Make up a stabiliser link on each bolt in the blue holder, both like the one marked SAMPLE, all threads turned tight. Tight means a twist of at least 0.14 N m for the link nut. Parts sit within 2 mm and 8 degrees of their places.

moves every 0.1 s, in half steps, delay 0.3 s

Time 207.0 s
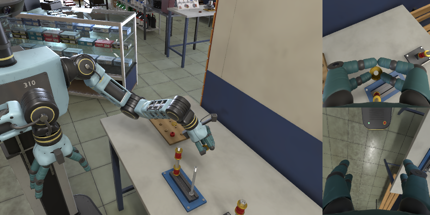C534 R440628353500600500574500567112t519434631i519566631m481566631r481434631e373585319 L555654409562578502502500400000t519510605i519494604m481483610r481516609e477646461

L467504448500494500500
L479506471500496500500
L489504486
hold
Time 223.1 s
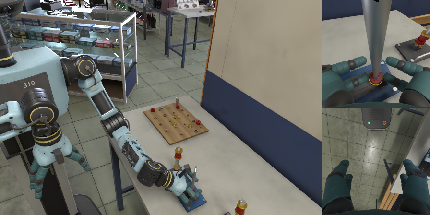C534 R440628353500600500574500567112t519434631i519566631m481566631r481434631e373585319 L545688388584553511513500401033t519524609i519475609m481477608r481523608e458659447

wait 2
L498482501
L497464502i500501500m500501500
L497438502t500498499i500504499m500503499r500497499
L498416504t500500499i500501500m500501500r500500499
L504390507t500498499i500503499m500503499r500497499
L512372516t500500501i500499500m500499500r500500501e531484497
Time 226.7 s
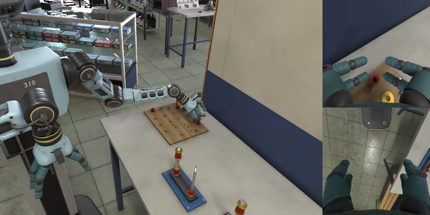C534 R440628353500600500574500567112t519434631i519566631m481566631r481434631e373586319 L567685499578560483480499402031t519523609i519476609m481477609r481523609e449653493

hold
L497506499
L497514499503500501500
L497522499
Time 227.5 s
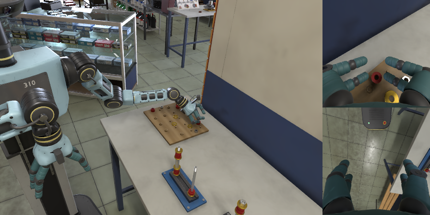C534 R440628353500600500574500567112t519434631i519566631m481566631r481434631e373586319 L567689500578560484480500402031t519523609i519476609m481477609r481523609e449653493

L497512499
hold
hold
L497500499
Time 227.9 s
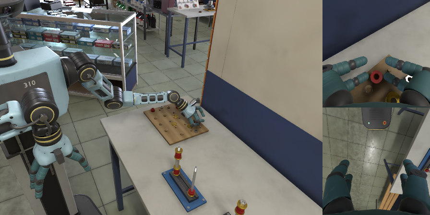C534 R440628353500600500574500567112t519434631i519566631m481566631r481434631e373586319 L567694500578560484480500402031t519523609i519476609m481477609r481523609e449653492

Lt500495500i500505500m500505500r500495500
hold
Lt500495500i500505500m500505500r500495500
Lt500498499i500502499m500502499r500498499
Lt500497497i500505497m500506496r500494496
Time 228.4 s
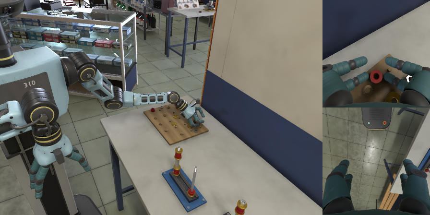C534 R440628353500600500574500567112t519434631i519566631m481566631r481434631e373586319 L567694500578561484480500402027t519521609i519478609m481479609r481521609e449654491

Lt500495496i500508495m500509494r500490494
Lr500491494
Lt500498499i500504498m500507496r500493496
Lt500503503i500496504m500501501r500500501
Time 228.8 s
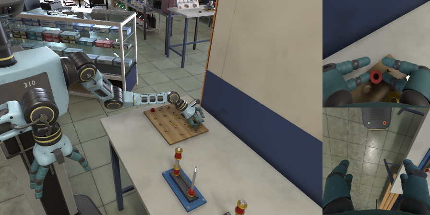C534 R440628353500600500574500567112t519434631i519566631m481566631r481434631e373586319 L567694500578561484480500402018t519517608i519483607m481482609r481518609e449654491

Lt500503503
hold
hold
L497482499r500498499
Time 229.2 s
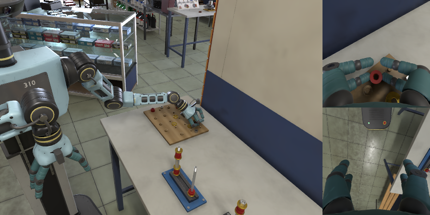C534 R440628353500600500574500567112t519434631i519566631m481566631r481434631e373586319 L567694500578561484480500402013t519515608i519487606m481482609r481518609e449654491

L498466497m500503499e495494510
L493450478499498498500r500497499
L488440455499496498500
L481434422499494498500m500503499
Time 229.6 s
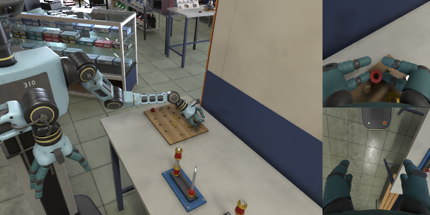C534 R440628353500600500574500567112t519434631i519566631m481566631r481434631e373586319 L567693499578560484480500402017t519517609i519483609m481481610r481519610e449654492

L477430396500492500500r500496499
L473428372500490500500m500504498r500496498
L471426357500488500500
L469428347499486498500
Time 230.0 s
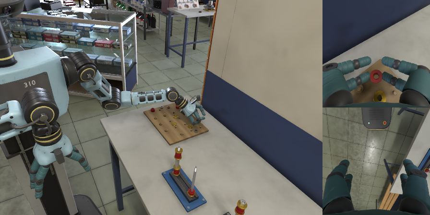C534 R440628353500600500574500567112t519434631i519566631m481566631r481434631e373586319 L565683490579560486482500402017t519517609i519483609m481482610r481518610e445656490

L467428343499486498500
L467430341499486498500m500505498e512522414
L466432339500486500500m500505497r500496497e520516412
L465434337498486501500e525510408
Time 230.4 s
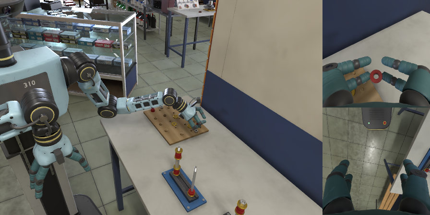C534 R440628353500600500574500567112t519434631i519566631m481566631r481434631e373586319 L561674470579560491488501401017t519517609i519483609m481482610r481518610e444660482

L465436337497486499500r500495497
L465438337499486498500m500505497
L464440336499486498500r500495497
L464442336499486498500e532484390
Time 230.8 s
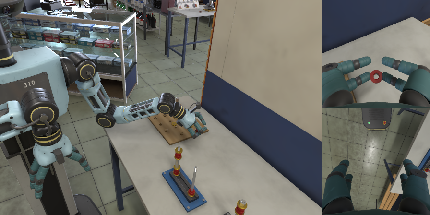C534 R440628353500600500574500567112t519434631i519566631m481566631r481434631e373585319 L556664445579561497496501400017t519517609i519483609m481482610r481518610e446663469

L465446337500486500500e532476390
L466452346500488500500m500505497e529470396
L468460357500490500500r500494497e522466401
L472470373499490498500e515466415
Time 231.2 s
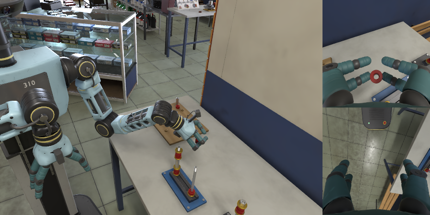C534 R440628353500600500574500567112t519434631i519566631m481566631r481434631e373585319 L551655419580560503504500400018t519517609i519483609m481482610r481518609e450662452

L475480393499492498500m500506496
L480492420499494498500
L486502445
L491506470r500494496
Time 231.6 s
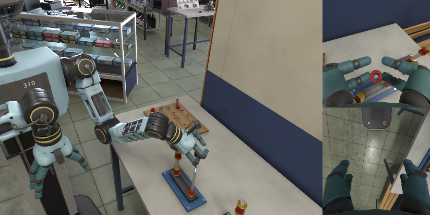C534 R440628353500600500574500567112t519434631i519566631m481566631r481434631e373585319 L546649395579560509511501401018t519517609i519483609m481482610r481518609e454656433

hold
Lr500493496
L497500499500500500500
hold
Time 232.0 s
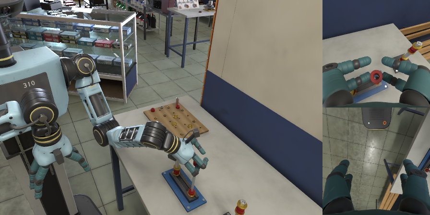C534 R440628353500600500574500567112t519434631i519566631m481566631r481434631e373585319 L545650388579560510513500401018t519517609i519483609m481482609r481518609e454655429

hold
hold
L499502503
L499506503
L499510503m500507496
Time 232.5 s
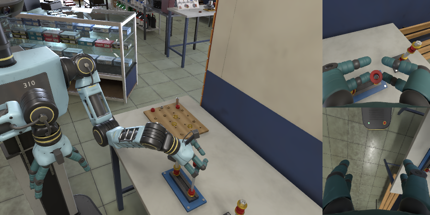C534 R440628353500600500574500567112t519434631i519566631m481566631r481434631e373585319 L545650387579560510513500401018t519517609i519483609m481482609r481518609e454655429

L498510501r500493496
L498510501
L498510501r500492496
L497514502
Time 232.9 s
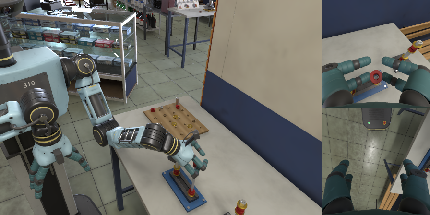C534 R440628353500600500574500567112t519434631i519566631m481566631r481434631e373585319 L545651388579560510513500401018t519517609i519483609m481482609r481518609e453655429

L497520502
L497532502499500498500
L498542501500500496500
L498556501500500493500
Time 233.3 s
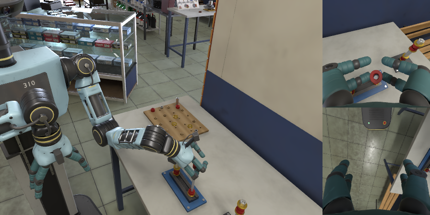C534 R440628353500600500574500567112t519434631i519566631m481566631r481434631e373585319 L545653388579560510513500401018t519517609i519483609m481482609r481517609e453655430

L498566501502500492500
L497578502502500492500
L497586502m500508495e488514526
L497584502
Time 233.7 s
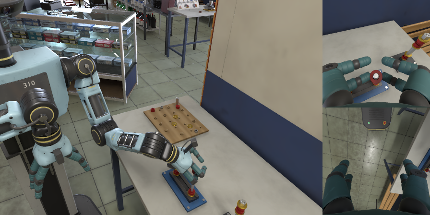C534 R440628353500600500574500567112t519434631i519566631m481566631r481434631e373585319 L545660388581558511513500401018t519517609i519483609m481482609r481517609e451657432

L498578501
L498566501r500492496
L497554502
L497540502
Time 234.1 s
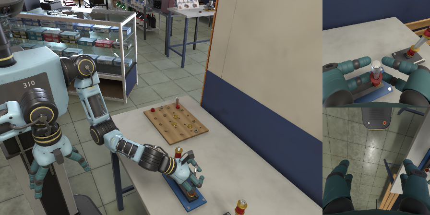C534 R440628353500600500574500567112t519434631i519566631m481566631r481434631e373585319 L545675388582556511513500401018t519517609i519483609m481483609r481517609e448660436

L498528501t500506500i500494500m500502496r500498497
L498516501t500508500i500492500m500499497r500501497
Lm500498497r500502497
Lt500503500i500496500m500497498r500502498
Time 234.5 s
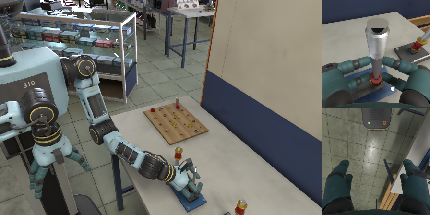C534 R440628353500600500574500567112t519434631i519566631m481566631r481434631e373585319 L545682388582556511513500401018t519517609i519483609m481483609r481517609e447660437

Lm500497499r500503499
Lm500496501r500503500
Lm500496503r500504502
hold
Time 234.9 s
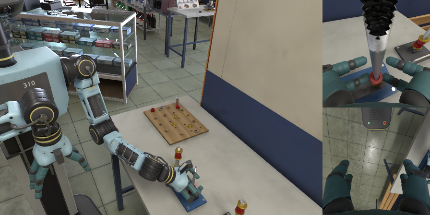C534 R440628353500600500574500567112t519434631i519566631m481566631r481434631e373585319 L545684388582556511513500401033t519524609i519476609m481479606r481520607e447661438

hold
L497482499t500501501i500499501m500498502r500502502
L497462499
L498434501
L499408503
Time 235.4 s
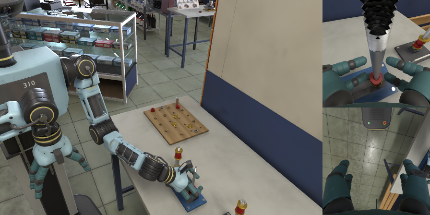C534 R440628353500600500574500567112t519434631i519566631m481566631r481434631e373585319 L545684388582556511513500401033t519525609i519476609m481476609r481524609e447661438

L505382511r500501500e524486485
L514364522499502503500e535482485
L533354548498504504500e551478491
L549358573500506507500e563474498
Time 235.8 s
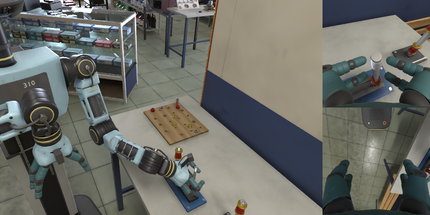C534 R440628353500600500574500567112t519434631i519566631m481566631r481434631e373585319 L545671388582556511513500401034t519525610i519475610m481475610r481525610e448660436

L563370602500510507500
L570386624499512510500
L570410643499512510500
L567432657500514512500e567474552
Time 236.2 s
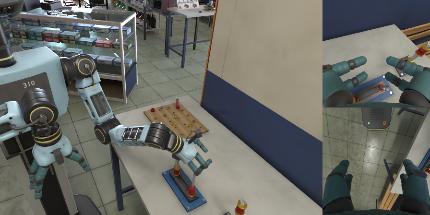C534 R440628353500600500574500567112t519434631i519566631m481566631r481434631e373585319 L550652395581558508510500401034t519525610i519475610m481475610r481526610e454657435

L557458668500514512500e556482566
L545482675499516513500e543488575
L530510678499516513500e523498580
L516534677501516513500
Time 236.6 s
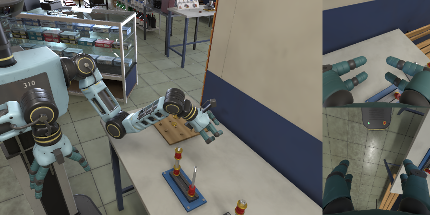C534 R440628353500600500574500567112t519434631i519566631m481566631r481434631e373585319 L562639417577563503503500400034t519525610i519475610m481475610r481526610e465653440

L501556673501514513500
L489572666502514511500
L478588656502512511500
L469602648502512511500
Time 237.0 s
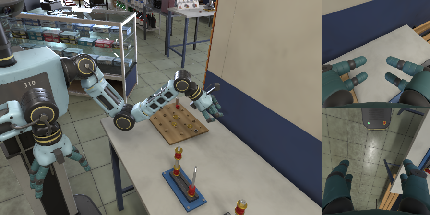C534 R440628353500600500574500567112t519434631i519566631m481566631r481434631e373585319 L567641445572569495494500400034t519525610i519475610m481474610r481526610e470652452

L460612639502510511500
L455620631502510511500
L454622617503508508500
L456620602503506508500
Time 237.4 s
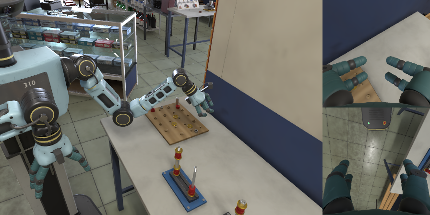C534 R440628353500600500574500567112t519434631i519566631m481566631r481434631e373585319 L564655469567573490486500401034t519525610i519475610m481474610r481526610e465656463

L461612580502504506500
L468598561503504505500
L475580539
L483560525
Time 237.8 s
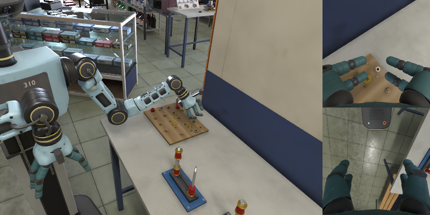C534 R440628353500600500574500567112t519434631i519566631m481566631r481434631e373585319 L557677488563577487481499402034t519525610i519475610m481474610r481526610e454660471

L489538512501500502500
hold
hold
hold
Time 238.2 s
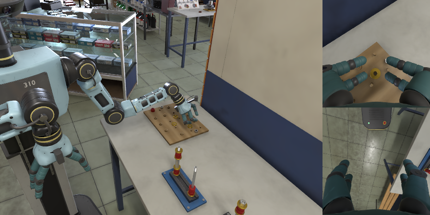C534 R440628353500600500574500567112t519434631i519566631m481566631r481434631e373585319 L554688494562578487480500402034t519525610i519475610m481474610r481526610e451661472

hold
hold
L498508501
L500520500
L499530498
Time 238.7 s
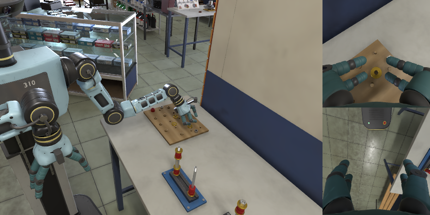C534 R440628353500600500574500567112t519434631i519566631m481566631r481434631e373585319 L554689494561578487480500402034t519525610i519475610m481474610r481526610e451661472

L497534499t500496499i500504499m500504499r500495499
L497530499t500490499i500510499m500511499r500489499
L497522499t500490499i500510499m500510499r500489499
L497512499t500491499i500510499m500510499r500491499
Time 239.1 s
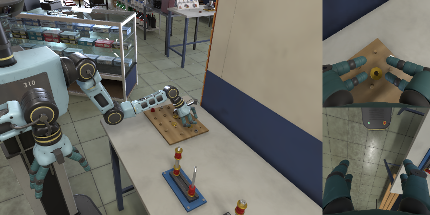C534 R440628353500600500574500567112t519434631i519566631m481566631r481434631e373585319 L554693494561578487480500402033t519525610i519475610m481475610r481525610e450661471

Lt500498498i500504498m500504498r500497498
Lt500497497i500506496m500507495r500493496
Lt500495496i500508494m500511492r500489493
Li500508495m500512492r500489493
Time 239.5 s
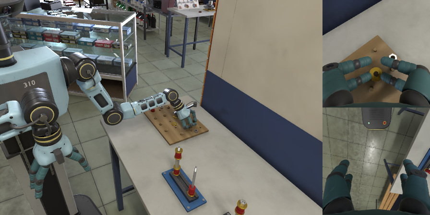C534 R440628353500600500574500567112t519434631i519566631m481566631r481434631e373585319 L554696494562578487480500402012t519514609i519486609m481483610r481517609e450661471

Lr500489492
Li500502499
hold
hold
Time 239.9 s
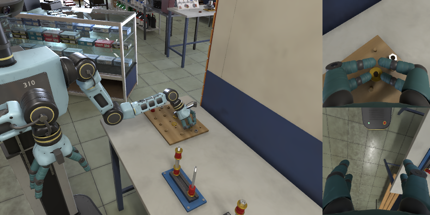C534 R440628353500600500574500567112t519434631i519566631m481566631r481434631e373585319 L554696494561578487480500402000t519510605i519494603m481483609r481517609e450661471

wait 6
L496486500
L498470497e500498507
L507452481499498498500
L518440458
L531434426500494500500
L539432402500492500500
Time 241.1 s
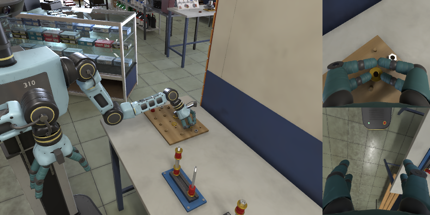C534 R440628353500600500574500567112t519434631i519566631m481566631r481434631e373585319 L554695494561578487480500402000t519509605i519494603m481483609r481517609e450661471

L544428379500490500500
L543426363499488498500
L539426352499486498500
L530426346499486498500
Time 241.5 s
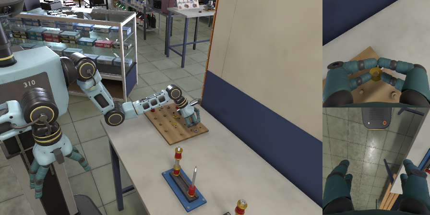C534 R440628353500600500574500567112t519434631i519566631m481566631r481434631e373585319 L559684482562578489483500401000t519509605i519494603m481483609r481517609e455660466

L521426342499486498500
L508426338500486500500
L496430337500486500500
L484432337499486498500e513476420
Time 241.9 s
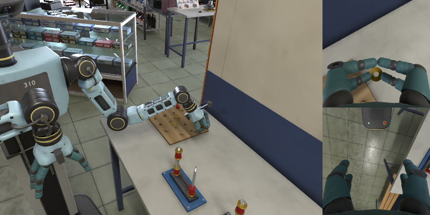C534 R440628353500600500574500567112t519434631i519566631m481566631r481434631e373585319 L565675462562578493489500401000t519509605i519494603m481483609r481517609e460659457

L471434338499486498500
L458438342499486498500
L445442343499486498500
L436446347499486498500
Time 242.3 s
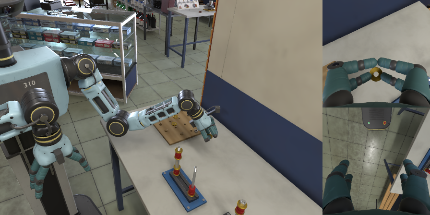C534 R440628353500600500574500567112t519434631i519566631m481566631r481434631e373585319 L566664437562578498497500400000t519509605i519494603m481483609r481517609e463655444

L429452358500488500500
L427460371500488500500
L431472392500490500500e476480447
L439482411500492500500e477486460
